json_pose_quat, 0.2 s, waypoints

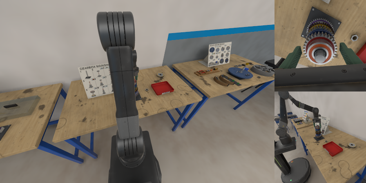R 541 -62 193, 0 0 -100, 65 -76 0, 88. Camera -88 -12 688, 70 -10 -70, -14 -99 0
{"arm": {"position": [0.541, -0.062, 0.193], "rotation": [0.001, -0.939, -0.344, 0.000], "gripper": 0.088}}

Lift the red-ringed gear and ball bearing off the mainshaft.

{"arm": {"gripper": 0.063}}
